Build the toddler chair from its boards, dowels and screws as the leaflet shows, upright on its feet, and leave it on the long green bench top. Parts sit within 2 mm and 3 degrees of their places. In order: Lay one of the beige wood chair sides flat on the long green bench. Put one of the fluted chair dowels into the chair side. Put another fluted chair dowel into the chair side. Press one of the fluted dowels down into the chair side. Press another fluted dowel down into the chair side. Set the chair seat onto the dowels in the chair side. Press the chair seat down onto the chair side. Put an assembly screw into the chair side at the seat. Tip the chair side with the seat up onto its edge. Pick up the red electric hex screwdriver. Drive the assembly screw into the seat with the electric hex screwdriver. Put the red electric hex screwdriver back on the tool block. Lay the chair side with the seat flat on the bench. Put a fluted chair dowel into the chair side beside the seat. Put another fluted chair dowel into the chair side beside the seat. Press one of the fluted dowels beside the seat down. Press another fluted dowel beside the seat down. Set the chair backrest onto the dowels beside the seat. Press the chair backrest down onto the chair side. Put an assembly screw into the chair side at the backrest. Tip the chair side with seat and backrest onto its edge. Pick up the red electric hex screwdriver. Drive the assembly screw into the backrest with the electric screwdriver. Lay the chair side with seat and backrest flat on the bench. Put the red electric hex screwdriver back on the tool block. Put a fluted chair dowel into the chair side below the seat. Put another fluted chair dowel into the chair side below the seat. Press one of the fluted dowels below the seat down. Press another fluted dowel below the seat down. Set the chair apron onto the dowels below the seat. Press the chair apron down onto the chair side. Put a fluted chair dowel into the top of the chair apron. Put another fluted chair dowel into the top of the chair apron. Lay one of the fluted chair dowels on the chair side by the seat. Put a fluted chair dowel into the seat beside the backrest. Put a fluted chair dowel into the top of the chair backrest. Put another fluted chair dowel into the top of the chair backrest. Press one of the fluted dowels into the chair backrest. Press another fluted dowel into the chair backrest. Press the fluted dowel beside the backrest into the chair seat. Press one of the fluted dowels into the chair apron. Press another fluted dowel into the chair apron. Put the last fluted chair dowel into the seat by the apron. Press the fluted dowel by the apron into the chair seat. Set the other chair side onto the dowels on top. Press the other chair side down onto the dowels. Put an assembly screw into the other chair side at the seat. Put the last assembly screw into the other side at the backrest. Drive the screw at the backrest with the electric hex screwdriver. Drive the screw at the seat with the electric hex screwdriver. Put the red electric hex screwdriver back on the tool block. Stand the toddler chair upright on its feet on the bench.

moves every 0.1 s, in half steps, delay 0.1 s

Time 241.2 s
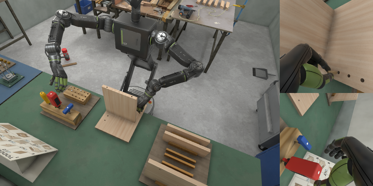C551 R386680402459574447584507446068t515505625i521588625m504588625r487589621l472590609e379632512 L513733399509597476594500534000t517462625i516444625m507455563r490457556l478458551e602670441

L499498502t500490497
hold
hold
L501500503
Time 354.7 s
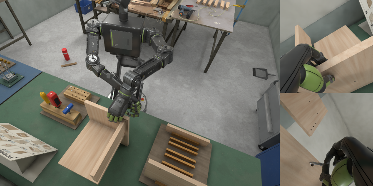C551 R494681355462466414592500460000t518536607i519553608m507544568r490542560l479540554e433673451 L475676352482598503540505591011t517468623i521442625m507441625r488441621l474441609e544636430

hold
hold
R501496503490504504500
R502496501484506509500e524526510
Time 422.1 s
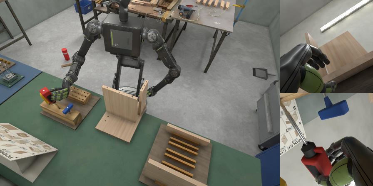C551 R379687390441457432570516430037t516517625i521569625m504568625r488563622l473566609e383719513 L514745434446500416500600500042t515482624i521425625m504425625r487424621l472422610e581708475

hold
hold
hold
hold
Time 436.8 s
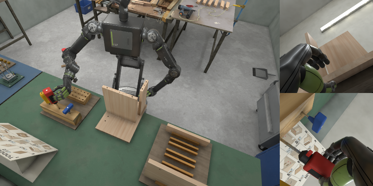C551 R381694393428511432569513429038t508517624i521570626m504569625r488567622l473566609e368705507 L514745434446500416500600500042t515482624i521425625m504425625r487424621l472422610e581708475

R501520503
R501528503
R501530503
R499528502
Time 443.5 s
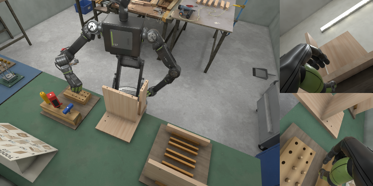C551 R402714421479596482587510452005t515531624i516558624m506543573r490540565l478539558e368701499 L514745434446500416500600500042t515482624i521425625m504425625r487424621l472422610e581708475

R505520515529496477500l500500501
R507520516529496477500
R507522514529496477500
R505522515530496478500
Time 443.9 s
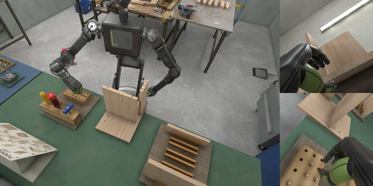C551 R404719425497600503590504456007t515531624i515562625m506544574r490540566l478539560e370701497 L514745434446500416500600500042t515482624i521425625m504425625r487424621l472422610e581708475

R505520515527496481500
R505512509516498487500
hold
hold
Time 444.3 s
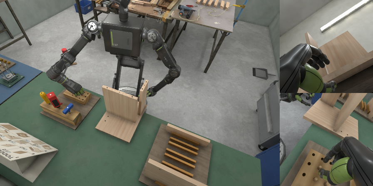C551 R405722427509598519591500459007t515531625i515562625m506544574r490540566l478539560e372702494 L514745434446500416500600500042t515482624i521425625m504425625r487424621l472422610e581708475

R499498502
hold
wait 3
R500510504
R500522504
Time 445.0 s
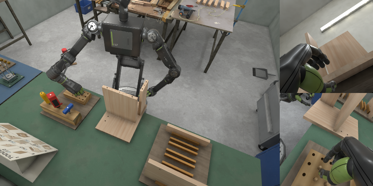C551 R405722427509598519591500459007t515531625i515562625m506544574r490540566l478539560e372702494 L514745434446500416500600500042t515482624i521425625m504425625r487424621l472422610e581708475

R500526504
R501520503
R501510503
hold
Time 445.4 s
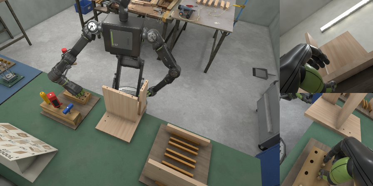C551 R405727427509598519591500459007t515531625i515562625m506544574r490540566l478539560e372704496 L514745434446500416500600500042t515482624i521425625m504425625r487424621l472422610e581708475

hold
Rt500506500i500496500
hold
Rt500506500i501496500
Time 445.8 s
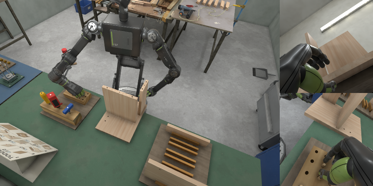C551 R405728428509598519591500459005t515532625i515561625m506544574r490540566l478539560e372704496 L514745434446500416500600500042t515482624i521425625m504425625r487424621l472422610e581708475

Rt500505500i501496500
Rt500505500i501496500
Rt500503499i500498499
Rt500505498i500495498m500500497r500500497l501500498
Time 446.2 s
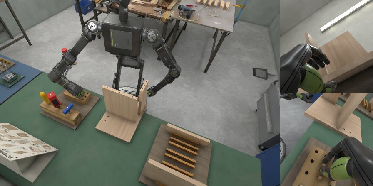C551 R405728428509598519591500459000t515538625i516558626m506544574r490540566l478539560e372704496 L514745434446500416500600500042t515482624i521425625m504425625r487424621l472422610e581708475

hold
Rt501507498i501493498m500500497r500500497l501500497
Rm500500497r500500497
Rm500500497r500500497l500500498
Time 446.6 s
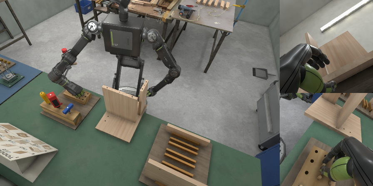C551 R405728427509598519591500459000t515539625i516557625m506544571r490540563l479539557e372704496 L514745434446500416500600500042t515482624i521425625m504425625r487424621l472422610e581708475

hold
Rm500500497r500501498l500501498
R500500500
hold
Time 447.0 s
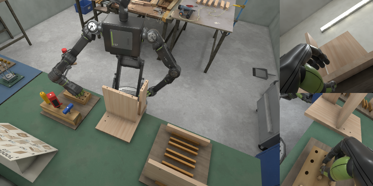C551 R405728428509598519591500459000t515539625i516557625m506544568r490540560l479540555e372704496 L514745434446500416500600500042t515482624i521425625m504425625r487424621l472422610e581708475

hold
R501496503
R501492503
R499486502
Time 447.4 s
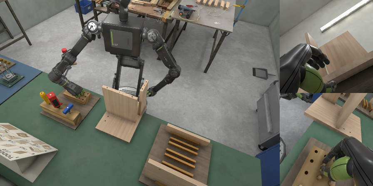C551 R405728427509598519591500459000t515539625i516557625m507544566r490541560l479540554e373704496 L514745434446500416500600500042t515482624i521425625m504425625r487424621l472422610e581708475

R499488502
hold
hold
R499478502t501509498i501492498r500501499e503498493
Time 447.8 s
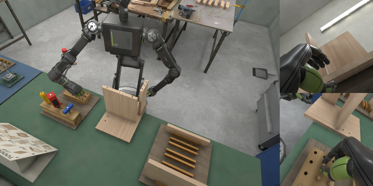C551 R405726427509598519591500459000t515539625i516557625m507544566r490541560l479540554e372703495 L514745434446500416500600500042t515482624i521425625m504425625r487424621l472422610e581708475

R503458499t501511497i502490497m500500498r500501498l500501498
R523452481499504502500t501511496i502489496
R544460461499508502500m500501498r499501498l500501498
R564478444499510502500m500501498
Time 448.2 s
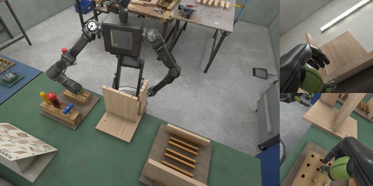C551 R407720426509598518591500458000t515539625i516557626m507544565r490542558l478541552e373702492 L514745434446500416500600500042t515482624i521425625m504425625r487424621l472422610e581708475

R574492433497508501500r500501499
R578504428497506501500
R578510428
R576516429500504500500
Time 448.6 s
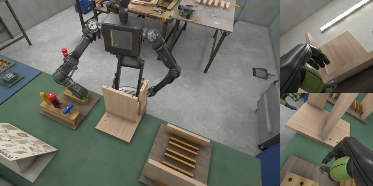C551 R422718411509598517588501452000t515539624i516557625m507545563r490543557l478542551e383700479 L514745434446500416500600500042t515482624i521425625m504425625r487424621l472422610e581708475

R577518427
R577518427
R576518429498502499500
R576518429
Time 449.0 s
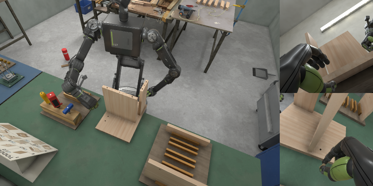C551 R438722395509598518587501451000t515539624i516557625m507545563r490543557l478542551e398695466 L514745434446500416500600500042t515482624i521425625m504425625r487424621l472422610e581708475

R572522434498502499500
R551534454
R524544477
R505530493
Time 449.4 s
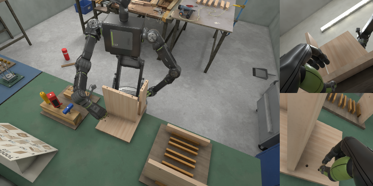C551 R453727381510598519586501450000t515539624i516557625m507545563r490543557l478542551e414685455 L514745434446500416500600500042t515482624i521425625m504425625r487424621l472422610e581708475

R498508499
hold
hold
R496506505
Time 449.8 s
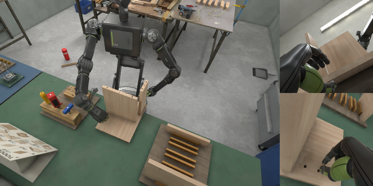C551 R454731380510598518586500449000t515539624i516557625m507545563r490543557l478542551e417684455 L514745434446500416500600500042t515482624i521425625m504425625r487424621l472422610e581708475

R491512507
hold
hold
hold
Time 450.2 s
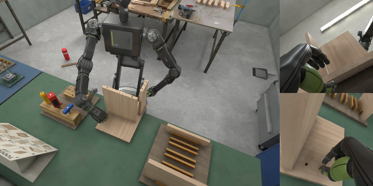C551 R453733380510598518586500449000t515539624i516557625m507545563r490543557l478542551e416685455 L514745434446500416500600500042t515482624i521425625m504425625r487424621l472422610e581708475

R499500504
R497502503
R497504503
R499506502
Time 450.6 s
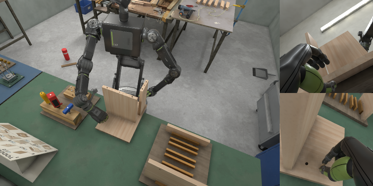C551 R453734380510598518586500449000t515539624i516557625m507545563r490543557l478542551e416685456 L514745434446500416500600500042t515482624i521425625m504425625r487424621l472422610e581708475

R499510502
R499508502e500492496
R499506504t502511497i501490497r499500499l500500499
hold
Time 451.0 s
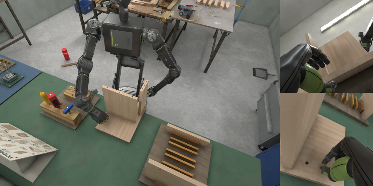C551 R453735380511598517586500449000t515538625i516556625m507545563r490543557l478542551e416685455 L514745434446500416500600500042t515482624i521425625m504425625r487424621l472422610e581708475

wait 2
Rt502509497i501493497
Rt500503499i500498499
Rt500499500i500501500
Rt500497500i500503500
Rt500495500i499505500
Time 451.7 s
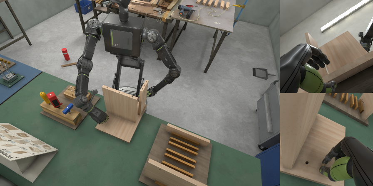C551 R453735380511598518586500449000t515537625i516557625m507545563r489543556l478542551e416685455 L514745434446500416500600500042t515482624i521425625m504425625r487424621l472422610e581708475

Rt500492499i499507500m500498503r500500503l501499504
Rt500495499i500503500m500499503r500499504l500499503
Rt500498500m500499507r501498507l501498505
R499492504i500499500m500501505r500499504l500499502
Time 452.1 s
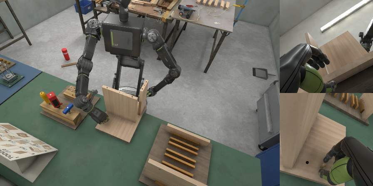C551 R453736380510598518586500449008t515531624i515563625m507544565r490542558l478541553e416685455 L514745434446500416500600500042t515482624i521425625m504425625r487424621l472422610e581708475

R490470509m500500503r500501504l500500502
R477448519m500500502r500500502l500500502
R454446540500498500500m499500502r500500502
R431456559501496498500l501500502
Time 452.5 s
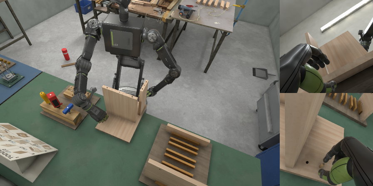C551 R451730382510598517586500449008t515531625i515563625m507544570r490541564l478540557e411687457 L514745434446500416500600500042t515482624i521425625m504425625r487424621l472422610e581708475

R419464567501496498500m500500502r500499501
R419464569503496499500m500500502r500499501
R420464569503496499500m500500502l500499501
R421464567503494499500r500500501e429506547
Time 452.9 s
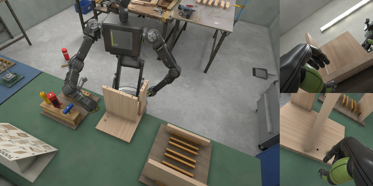C551 R435722395510598517588500452008t515531625i515563625m506544573r490540565l479540558e395694466 L514745434446500416500600500042t515482624i521425625m504425625r487424621l472422610e581708475

R419464567
R419462567501496498500
R419464567501496498500
R419468567502494501500
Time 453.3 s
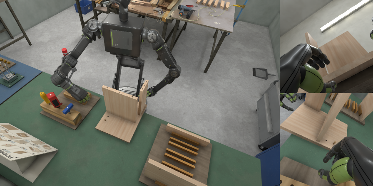C551 R418714410509598518589500455008t515531625i516563625m506544574r490540566l478539559e380695477 L514745434446500416500600500042t515482624i521425625m504425625r487424621l472422610e581708475

R420482569502494501500
R429502570
R449542562501498498500
R475572546
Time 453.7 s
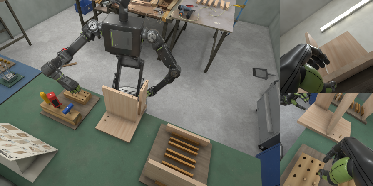C551 R402711424508598518590500457007t515531625i516563625m506544574r490540566l478539559e368695490 L514745434446500416500600500042t515482624i521425625m504425625r487424621l472422610e581708475

R492554525502498501500
R499518508
hold
hold
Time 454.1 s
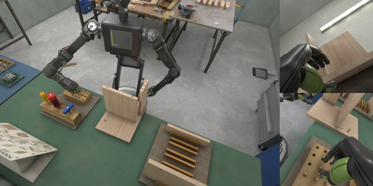C551 R398721431508598519591500458007t515531625i516563625m506544574r490540566l478539559e367699498 L514745434446500416500600500042t515482624i521425625m504425625r487424621l472422610e581708475

R499510502
R501524503
R501528503
R501522503
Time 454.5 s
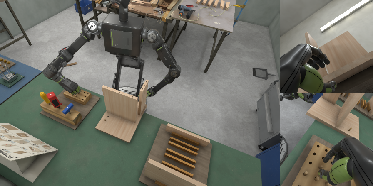C551 R398724430508598519591500458007t515531625i516563625m506544574r490540566l478539559e367700499 L514745434446500416500600500042t515482624i521425625m504425625r487424621l472422610e581708475

R502512501
hold
hold
Rt500506500i500495500
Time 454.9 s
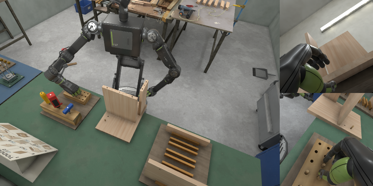C551 R398728430508598519591500458007t515531625i516563625m506544574r490540566l478539559e367701499 L514745434446500416500600500042t515482624i521425625m504425625r487424621l472422610e581708475

hold
Rt500506500i501495500
Rt500506500i501495500
Rt500506500i501495500
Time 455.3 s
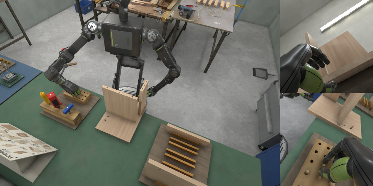C551 R398727430508598519591500458000t515536625i516558626m506544574r490540566l478539559e367701499 L514745434446500416500600500042t515482624i521425625m504425625r487424621l472422610e581708475

Rt500503499i500497499
Rt501506497i501494497m500500497r500500497l501501498
hold
Rt500509498i501491498m500500497r500500497l501500497
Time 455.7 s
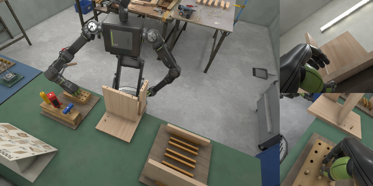C551 R398727430508598519591500458000t515538625i516557626m506544573r490540566l478539559e367701499 L514745434446500416500600500042t515482624i521425625m504425625r487424621l472422610e581708475

Rm500500497r500500497l500500498
hold
Rt501508497m500500497r500500497l500501498
hold
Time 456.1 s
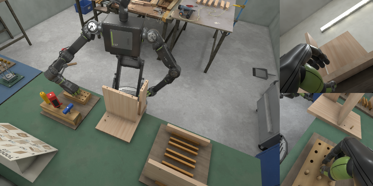C551 R398727430508598519591500458000t515538625i516556626m506544569r490540562l479540556e367701499 L514745434446500416500600500042t515482624i521425625m504425625r487424621l472422610e581708475

hold
Rm500500499r500501499l500500499
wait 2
R499492502
R499486502
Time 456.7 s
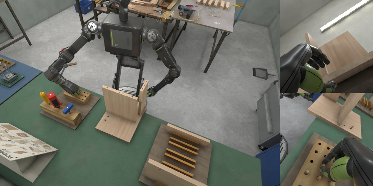C551 R398727430508598519591500458000t515538625i516556626m506544567r490541559l478540553e367701499 L514745434446500416500600500042t515482624i521425625m504425625r487424621l472422610e581708475

hold
R501494503
hold
hold
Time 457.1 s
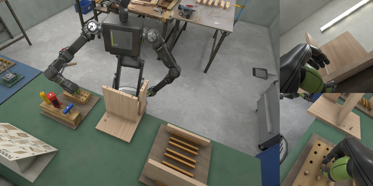C551 R398726430508598519591500458000t515538625i516556626m506544567r490541559l478540553e367700499 L514745434446500416500600500042t515482624i521425625m504425625r487424621l472422610e581708475

R499478502t502510497i502490496r500501499
R503458499t502512497i502488496m500501498l500501499
R520452487t502513496m500500497r500501498l500501498
R542458470500502500500m500500497
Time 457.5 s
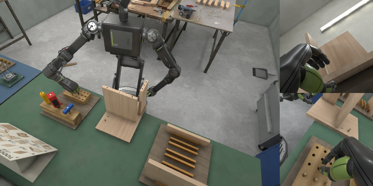C551 R399720430508598519591500458000t515538625i516556626m506545566r490542558l478541553e367699498 L514745434446500416500600500042t515482624i521425625m504425625r487424621l472422610e581708475

R562468454500504500500m500500498r499501498
R575476442500504500500i502488495
R583480438500504500500
R583478438498504499500
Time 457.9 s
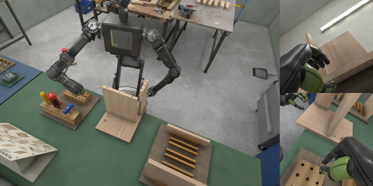C551 R413714419509598519590501456000t515538625i516556626m506545563r490543556l478541551e373697486 L514745434446500416500600500042t515482624i521425625m504425625r487424621l472422610e581708475

R582478440498504499500
R580480440498504499500
R581480438498506499500
R580480440
